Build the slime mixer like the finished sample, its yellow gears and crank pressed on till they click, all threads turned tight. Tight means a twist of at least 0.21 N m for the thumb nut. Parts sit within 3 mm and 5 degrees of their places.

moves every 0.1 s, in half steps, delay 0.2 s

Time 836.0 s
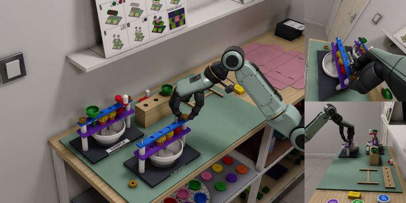C535 R533710533492600501400492503019t520535648i531572650m508573649r487549578e630704503

R502504499501524497500r500500497
R502504499501554497500r500500497
R500504500501570497500r500501497
R501504502502576499500
R501504502502578499500i498488496m500484493r500501497
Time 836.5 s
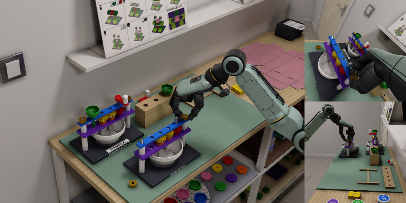C535 R533710532494600502407493535016t516537648i531570649m507573650r487549572e632704500

R502504503500580500500
R502504503499584498500t511528490r500501497
R502502503501588497500t514528491m499482492
R504502502501566497500
R504502502502532499500t515528490r500501499
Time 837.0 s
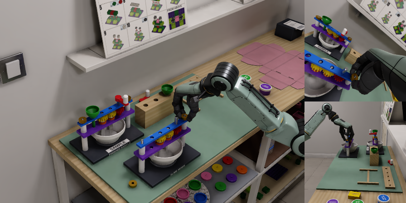C535 R533710532497600506456493589015t512538647i532568649m509574650r487550568e623703497

hold
Rt518528490m498480490
R501500502500500500500
hold
Rt519529490
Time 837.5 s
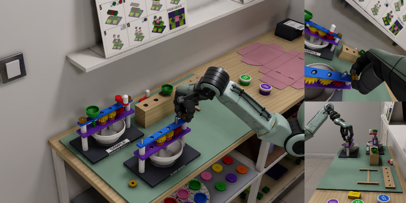C535 R533710532497600507466492594015t512537647i532568649m509575651r487551567e620702496

hold
hold
R500500500500500500500
Rt519530489i496489495
hold
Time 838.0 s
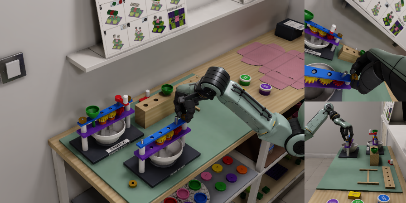C535 R533710532497600507465492593016t515537648i532568649m509575651r487551567e621702496

hold
Rt512520494i498492497m498486494
Rt493502499i500498500m500497499
Rt489496500i501501500m501501500
Rt489496500i501502500
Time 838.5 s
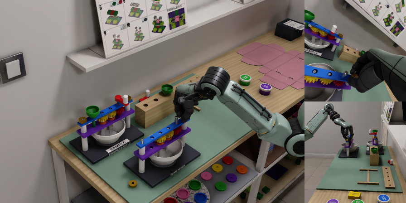C535 R532710532497600507465492593013t526540647i531568649m508575650r487551567e620702496

Rt492497500i500502500m501501500
Ri500502500m500501500
Rt498497499i500504500m500503499
Rt500494500i500511500m499507499r500498504
Rt502493500i500513500r500497507
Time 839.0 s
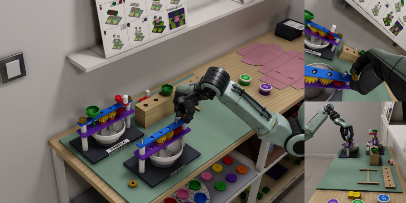C535 R533710532497600507466492594023t516533648i532572649m509578651r487551567e620702496

Rt503497501i499508501m499503500r500498509
R500500500499492498500t503500501i499502501r500499507
R502502503498462497500r500500505
R505502504499432498500m500499500
R507500503498420501500
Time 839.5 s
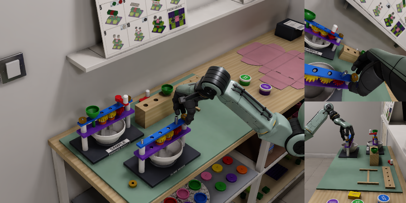C535 R533710532498600506455494589036t519529649i531583650m508583650r487548578e623703497

R506498501499422503500r500500501
R503500501499422503500
R500500500501424502500
R501500502500426500500
R501500502498430501500
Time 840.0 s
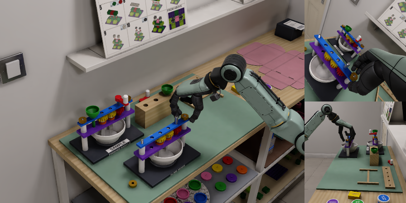C535 R533710533494600503407494535035t519529649i531583650m508583650r487548580e632704500

R501498502498456501500
hold
hold
Ri500497499
hold
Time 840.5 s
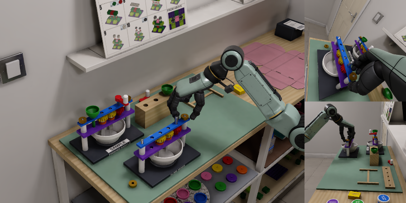C535 R533710533494600501400494503036t519529649i530585651m508583650r487548580e630704504

R501498494498500501500i500496499
R502496492
R502496492498498501500i501495499
hold
Ri500499500
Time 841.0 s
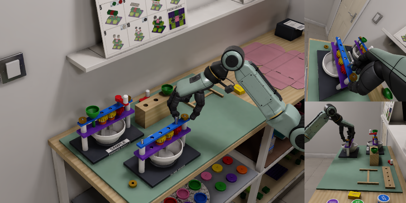C535 R533709532493600500400493503034t519529649i531582650m508583650r487548580e630704503

Ri500502500
hold
hold
Rt500502500i500500501m500498500
Rt500506500i500497501m500495500
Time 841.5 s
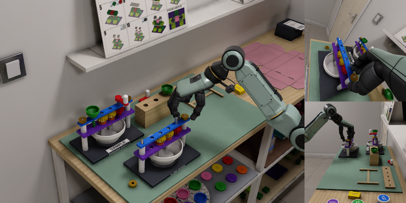C535 R534709532493600500400493503035t519529649i531582649m508583650r487548580e630704503

Ri500496500m500495500
Rt500505500i500494500m500495500
Rt500504500i500494500m500495500
Rt500504500i500495500m500499500
Rt500499500i500494500
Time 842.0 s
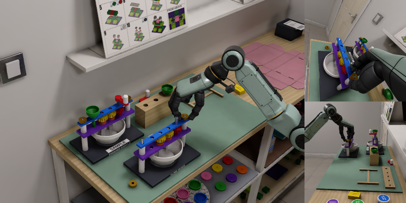C535 R533709532493600500400493503023t519535649i531577650m508577650r487548580e630704503

Ri500494499
Ri500494500
Rt501507499i499497499m500496499
Rt502518495i498493497m499491496r500500497
Rt503527491i497488495m499487495r500500496
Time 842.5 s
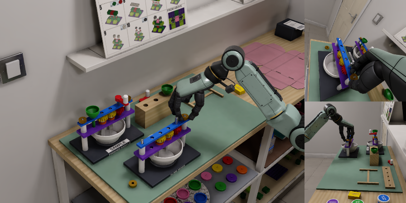C535 R533709532493600500400493503020t519535649i531571651m509577650r487548580e630704503

R501500502500506500500t503527491i498487495m499487495
R500500500500532500500t502521493i498489496m499489495r500500496
R500500500500560500500t502524492i498488496m499487495
R500500500500572500500t504522493i498490496m500488495r500500497
R498500501500574500500t506520493r500501497
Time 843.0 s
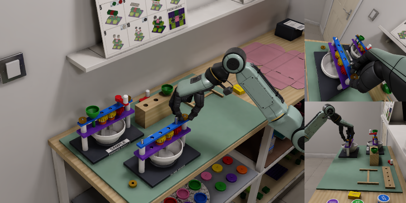C535 R534709532493600501404493526016t516538648i531569649m507577650r487548574e632704501

R499500503502574499500t509523492i497490496m500486494r500501497
R500498504502576499500t512527490i497489496m499483493r500501497
R502498506502582499500t511529490m498481492r500501497
R505498508502586499500t506526490m498479491
R509498511502564499500t507527490i498495498m498478490r500501498
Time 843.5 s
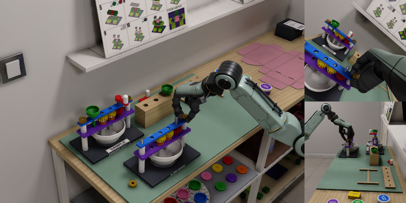C535 R532710531495600505443493582012t517541647i530563647m509580651r487550569e626703497

R514498510t500524490i498494498m498480492r500502499
R515498509499508498500
hold
hold
R504498502500500500500
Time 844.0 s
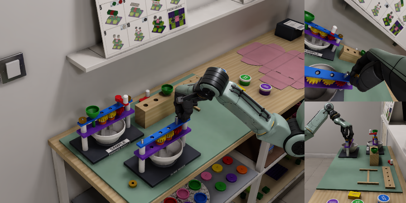C535 R532709531497600507467493594006t521544647i529559646m509580651r487552567e620702496

hold
Rt504527489i500495498m498479492
hold
R501498502
R501500502500500500500
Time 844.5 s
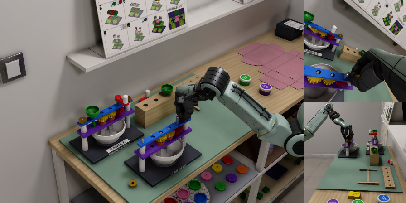C535 R532709531496600507467492594005t520544647i529557646m508580651r487552567e620702496

R501500502m499477491
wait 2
Rt503525490m498480492
Rt501511496i499498499m499491497
Rt500499500i500501500m501500500
R500500500m501501500
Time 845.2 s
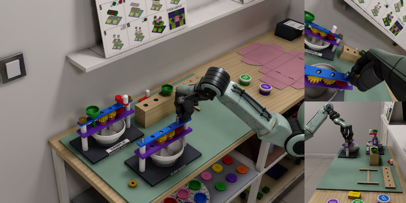C535 R532709531496600507466492594005t520544647i529557646m508579652r487552567e620702496

Rm500501500
Rt500500499i500501500
Rt500499500i500502500m499501500
Rt500494500i501508501m500505499r500499502
Rt500489501i502518503m499507498r500498506
Rt500489501i501519503r500499506
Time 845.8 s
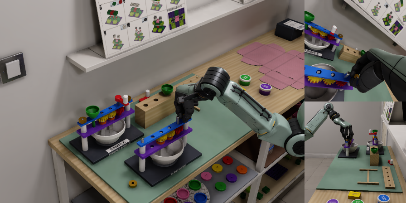C535 R532709531496600507467492594012t520541647i529561646m509583652r487552568e620702496

Ri501515502m500501499r500499507
Rm500497500r500499506
Rm500496500r500498505
R504500502499480498500i500502501m500496500
R508500505501446497500
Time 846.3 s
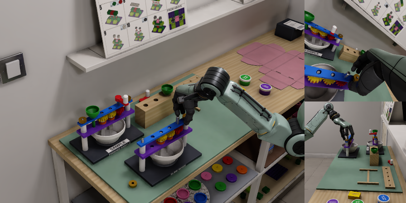C535 R532709531496600507467492594034t520530648i531581649m508585650r487549578e620702496

R510500508500424500500r500500501
R509500506501422502500
R504500502501424502500
R500500500498426501500
R500500500498426501500
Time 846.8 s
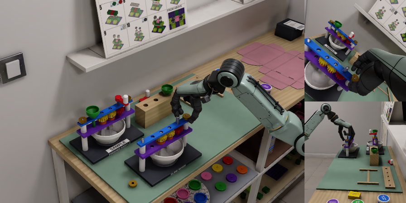C535 R533709532494600504418493556034t519529648i531583650m508583650r487549580e632704499

R501500502498426501500
R502500503500438500500
R502498503501466502500
R501500502498490501500
hold
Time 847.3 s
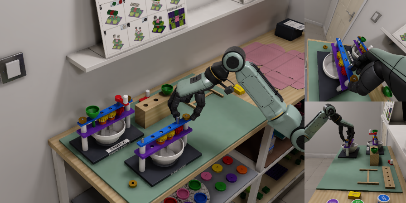C535 R534709532492600501400492503034t520529648i531583650m508583650r487549580e630704503

hold
R503500501
R508500502502502499500
R507500503
hold
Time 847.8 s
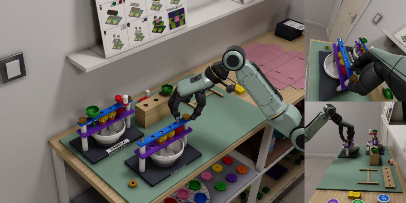C535 R534709532493600500400493503034t520529648i531583650m508583650r487549580e631704503

hold
R500500500i500497500m500498500
Rt500504501i500494500m500494500
Ri500494500
Rt500504500i500494500m500494500
Rt500506500i500494500m500494500
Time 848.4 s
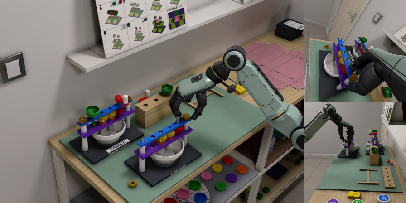C535 R535709533493600501400493504029t520531649i531579650m508579650r487549580e631704503

Rt500506500i500494500m500499500
Rt499500500i500493500
Rt500499499i500493499
Rt501513496i499494497m499492497r500500499
Rt502526492i497490496m499486495r500500496
